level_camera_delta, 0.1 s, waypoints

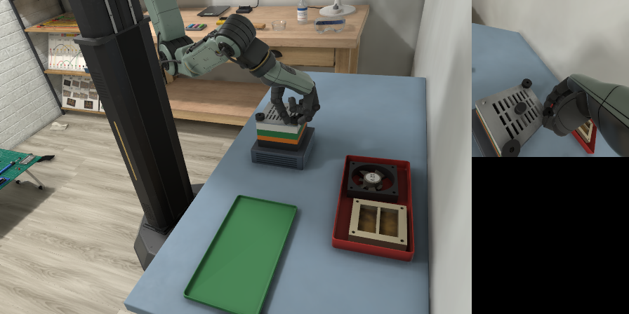R 93 472 780, 0 100 1, 100 0 2, 15, tips 19 39 148, 31 74 149, 8 72 148, -13 48 74. Camera 623, -7 60 80, 99 12 0

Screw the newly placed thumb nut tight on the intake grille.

R501499502499554500485t503522492i497487496m500491496r500501496
